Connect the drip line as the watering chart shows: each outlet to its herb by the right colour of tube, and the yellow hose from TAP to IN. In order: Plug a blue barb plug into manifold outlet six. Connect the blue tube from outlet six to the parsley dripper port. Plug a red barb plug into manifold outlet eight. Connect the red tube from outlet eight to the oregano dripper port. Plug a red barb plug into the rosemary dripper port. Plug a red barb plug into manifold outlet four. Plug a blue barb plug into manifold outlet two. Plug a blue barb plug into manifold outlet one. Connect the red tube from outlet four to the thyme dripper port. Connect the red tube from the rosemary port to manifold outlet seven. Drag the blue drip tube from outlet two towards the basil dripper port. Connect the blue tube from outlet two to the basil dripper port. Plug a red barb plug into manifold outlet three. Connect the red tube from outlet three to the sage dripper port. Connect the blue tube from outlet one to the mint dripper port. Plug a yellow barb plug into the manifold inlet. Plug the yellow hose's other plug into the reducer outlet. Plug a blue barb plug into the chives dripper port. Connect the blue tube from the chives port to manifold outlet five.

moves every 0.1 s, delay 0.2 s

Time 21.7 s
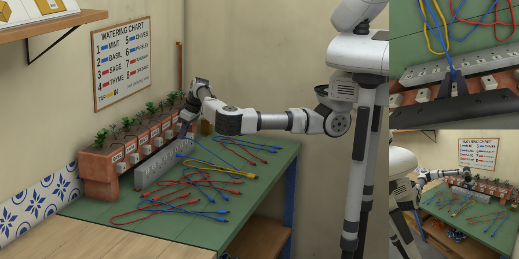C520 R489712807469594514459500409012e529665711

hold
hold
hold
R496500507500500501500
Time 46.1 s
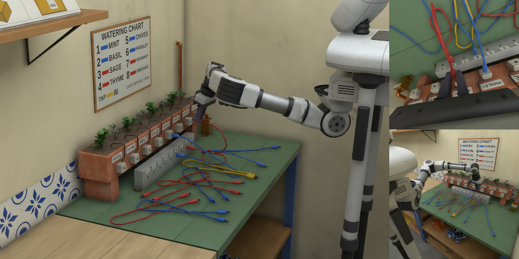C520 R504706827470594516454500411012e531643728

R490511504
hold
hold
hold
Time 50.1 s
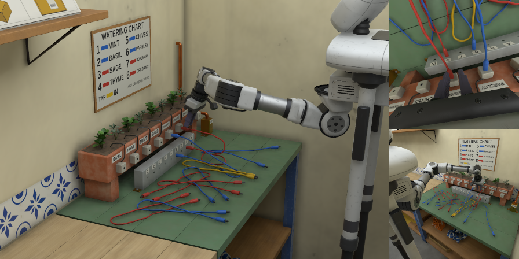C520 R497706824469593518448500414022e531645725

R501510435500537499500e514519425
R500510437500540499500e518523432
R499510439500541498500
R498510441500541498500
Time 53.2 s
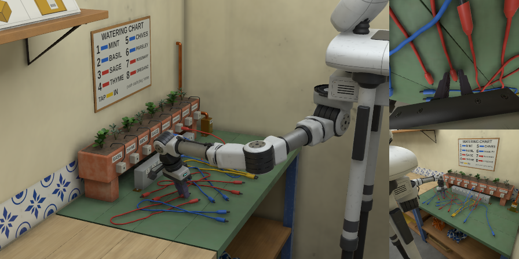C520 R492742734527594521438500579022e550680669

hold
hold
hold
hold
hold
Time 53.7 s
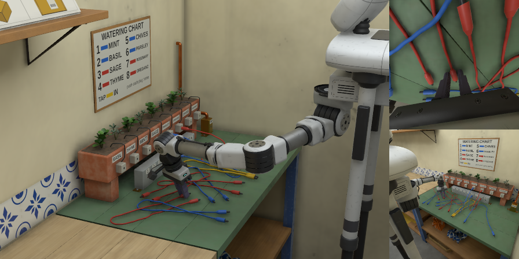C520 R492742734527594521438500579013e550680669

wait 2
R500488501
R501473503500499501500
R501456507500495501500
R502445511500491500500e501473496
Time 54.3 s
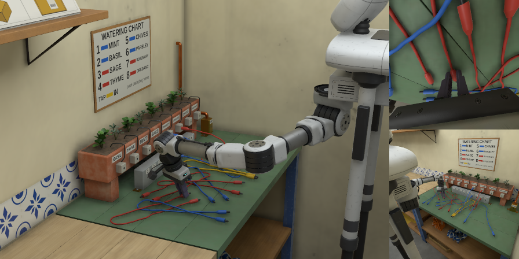C520 R492739734527594521438500579012e550678669

R503437515500486499500e499466498
R504434518500483499500e500466499
R505437525500481500500e499469502
R506442532500479500500e498469505
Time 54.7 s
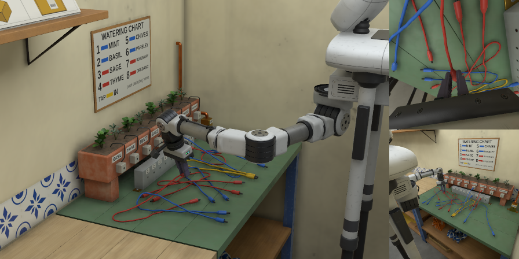C520 R494716739523594525427500568012e550666667

R509453544500477500500e496472509
R511460553500476500500e493472514
R513471560500475500500e490472520
R514479563500474500500e489474523
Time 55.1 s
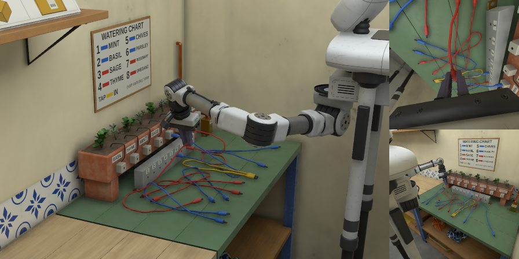C520 R497694754515594531410500543012e548653671

R514486565500473501500e488473528
R514490566500472501500e487472533
R514493567500471501500e487472539
R514496567500471501500e483484544
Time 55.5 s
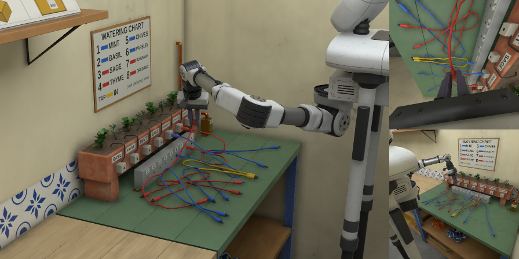C520 R504685780502594533400500507012e543641683

R514499568500472501500e478499551
R513500568501472501500e479501557
R514502567501473501500e482503563
R515503567500473501500
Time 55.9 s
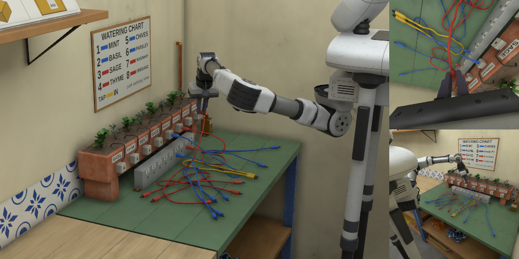C520 R511684808489594532405500468012e536638704

R514505567500474501500e491505573
R514507567500475501500e497506575
R514512566500477501500e505505575
R513516564500478501500e512504574
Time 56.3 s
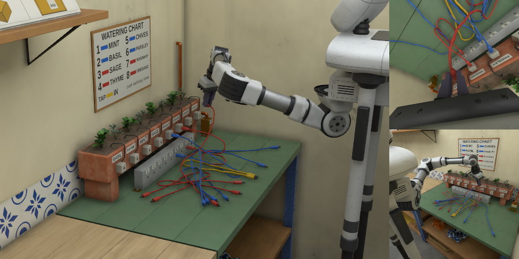C520 R517685835478594525424500435012e533639734

R512527558501480501500e514512567
R510538550501483501500e515518560
R503547538500486501500
R496548528500490501500
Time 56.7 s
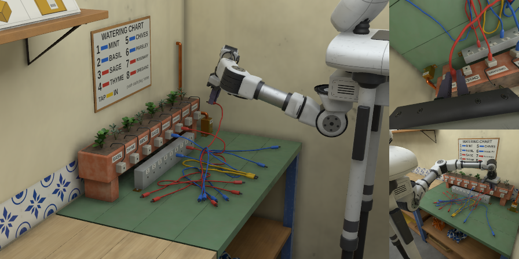C520 R524694860471594518446500416012e539643762

R489539518501494500500
R485525511501498500500
R489512505
hold
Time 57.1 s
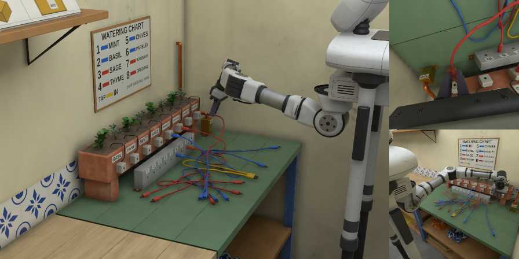C520 R523710871469594514457500410012e542652772

hold
hold
hold
R499500500
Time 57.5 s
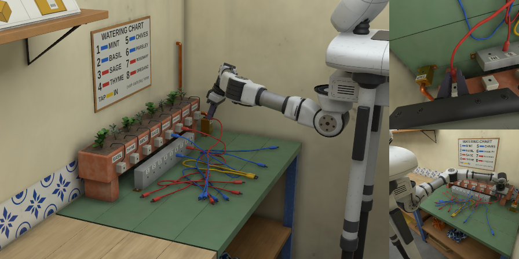C520 R521713872469594515457500410012e543654774

hold
hold
hold
hold
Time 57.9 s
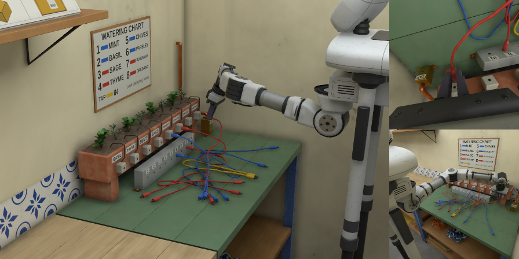C520 R520713872469594514457500410012e543654774

hold
hold
hold
hold
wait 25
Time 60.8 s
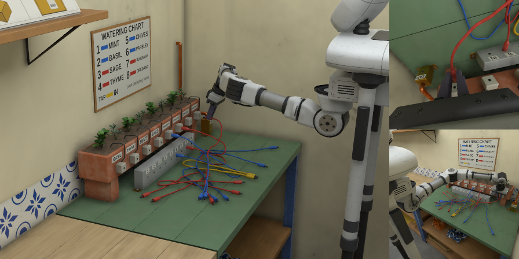C520 R520713872469594514457500410012e543654774

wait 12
R495499508501499503500
R490499514502499505500e507500512
R491500513e507500510
R493500506e504499506
R493500503
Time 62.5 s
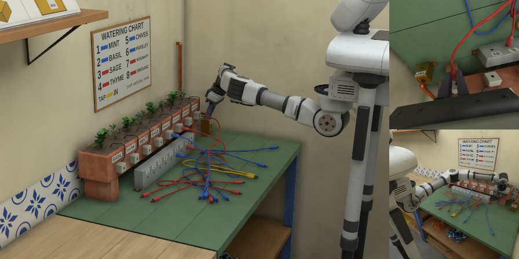C520 R518713877465592516458500409012e545654777

R492499503
R492499504
R490500504
R490500505501500501500
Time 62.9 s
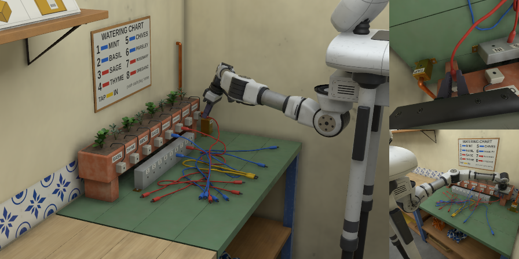C520 R515713877465593515458499409012e546655779

R488500505
R488500505
hold
hold
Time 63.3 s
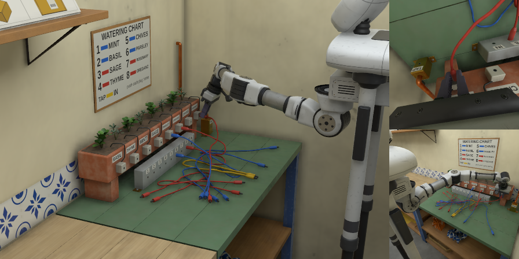C520 R514713878466593514458499409012e547656781

R497500502
R501500500
R502500499
hold
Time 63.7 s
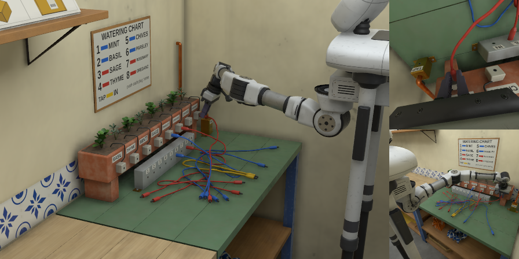C520 R514713878466593515459499409012e547656780

hold
R501500500500500500510
R500500500500500500509
hold
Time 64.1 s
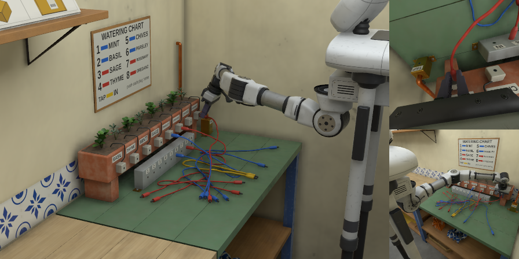C520 R514713878464592516458500409012e546655779

hold
hold
hold
R500500500
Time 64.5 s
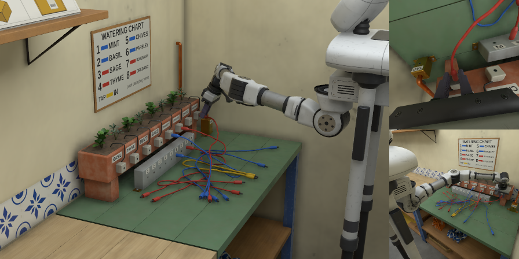C520 R514713878465592516458500409021e546656779

hold
hold
hold
hold
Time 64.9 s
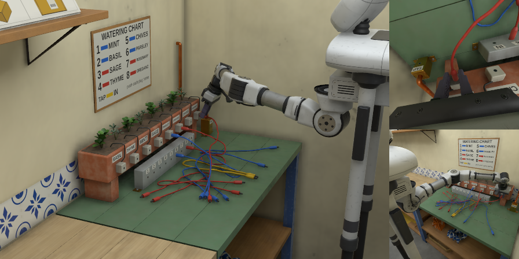C520 R514713878465592516458500409021e546656779

R503490496500500500507
R505480490500499500500
R502478473500498500500e487481474
R496484456500496499500e481479459
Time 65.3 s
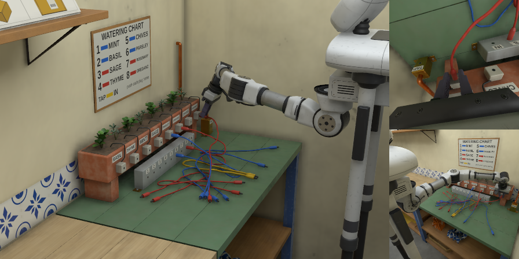C520 R515709876464592516458500409021e545653777

R487491443500494499500e478483447
R481495438500493499500e479490444
R478498437500491498500e483492443
R477500437501490498500e488491444
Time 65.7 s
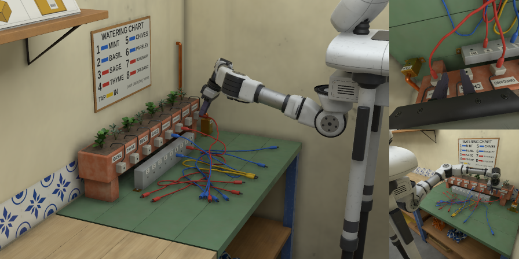C520 R510704856463592514465500406028e536646757

R476500437501490499500e492492444
R475500437501489499500e495495447
R475499438501488498500e498496449
R476500438501488498500e501496451
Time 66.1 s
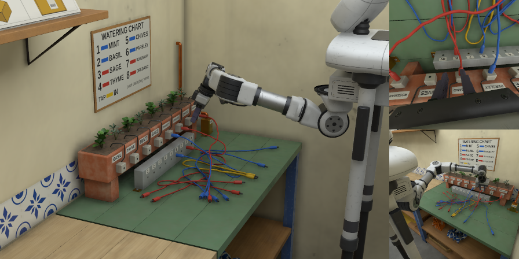C520 R500704830463592511479503402028e532643735

R476500438501488499500e503498452
R475501438501488499500e505500455
R475501439501488499500e508499456
R475502439501488499500e510500458
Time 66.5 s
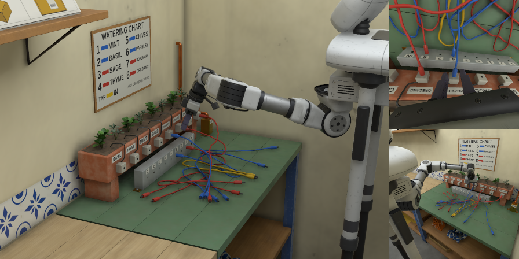C520 R489704805463593506496505400028e532642714

R475503439501487499500e511502460
R475505439501487499500e511505463
R476508439501488500500e512505465
R476511439501489500500e513506467
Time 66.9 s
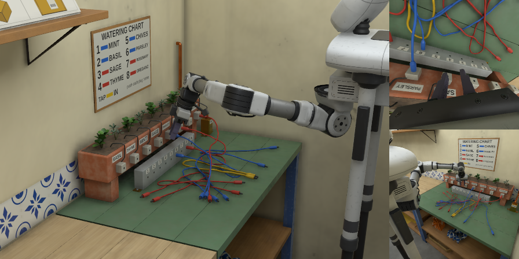C520 R477705780464593501514507401028e536643697

R476514440501490500500e512509470
R476518442501490500500e511512473
R477525444501491500500e509515477
R479531447501491500500e508518480
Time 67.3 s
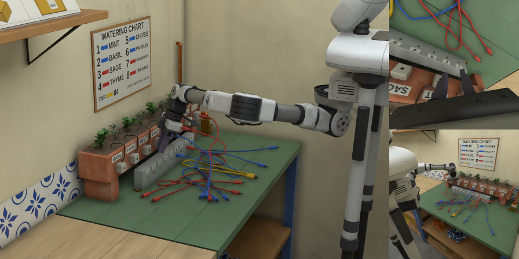C520 R467710756464593498529509405028e541647684

R483537457501493500500e505521485
R487539467501494500500e502521491
R493535479
R496526489
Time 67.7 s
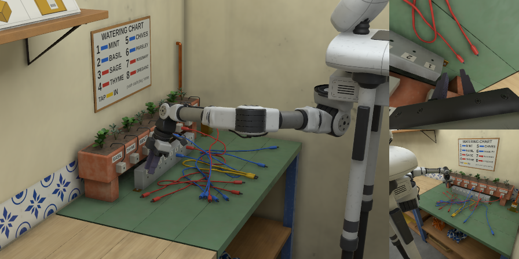C520 R459725737465594495539510408028e543655678

R499514497
R500505499
hold
R500500500500499500500
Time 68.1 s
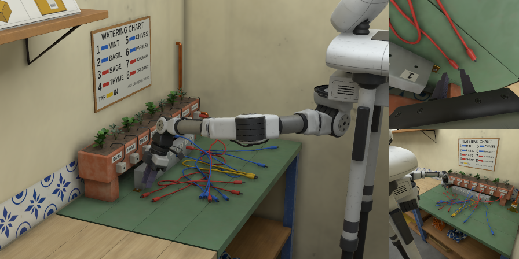C520 R458732734465594495540510409028e543659677

hold
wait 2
R499506501
R499514503499501500500
R499519503
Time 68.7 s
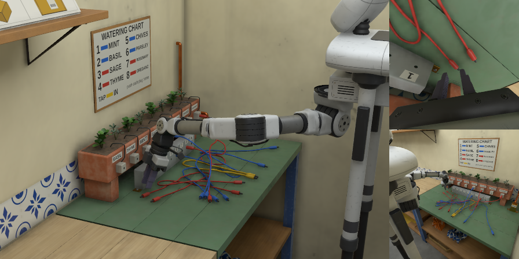C520 R458732734465594495541510409028e543660677

R499518501
R500515500
R500511500e499504501
R500507500e499501501
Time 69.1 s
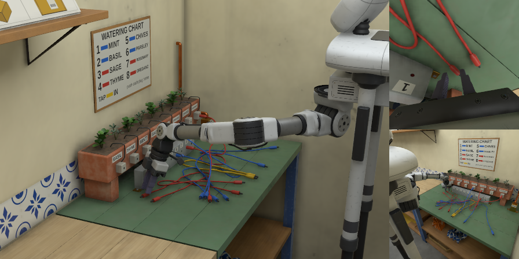C520 R457739735465594494540509409028e542664678

Re500499501
hold
R500499500500500501472
hold
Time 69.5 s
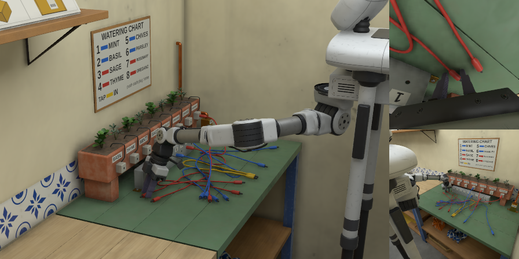C520 R457742735465593494540509409028e542664679

hold
R500500500
hold
hold
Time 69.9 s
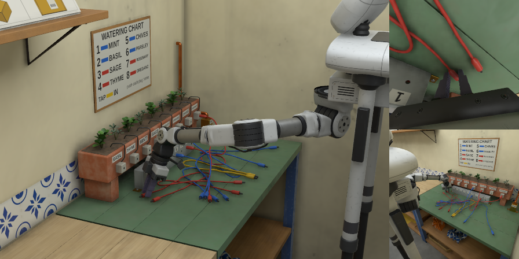C520 R457742735464593494540510409013e542664679

hold
hold
hold
R502489500
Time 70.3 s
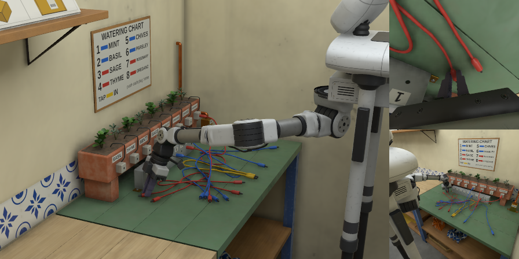C520 R457742735464593494540510409012e542664679

R504476500
R503459503500504499500e505479496
R503448507499509499500e505473498
R505440513499514499500e506469499
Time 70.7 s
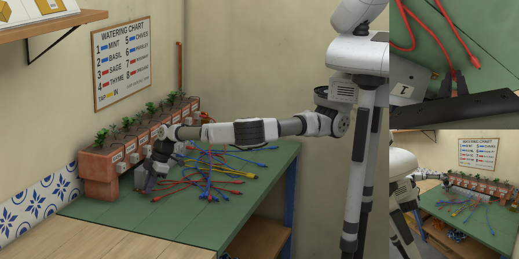C520 R458735735464593494539510409012e543660677

R511441519498517499500e506469501
R519452532498519499500e504474504
R528466544498521499500e500482507
R534482552497522499500e497488510
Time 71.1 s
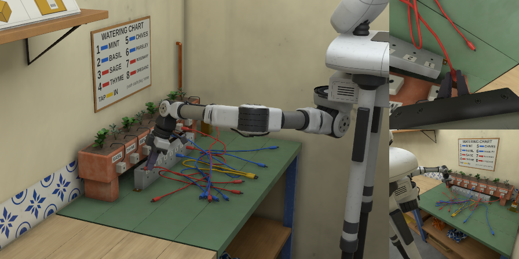C520 R462711741464593500520507402012e545647677

R536494554497522499500e494494512
R536506554498522499500e490500516
R535516552498521499500e488505517
R529533543498520500500e487514515
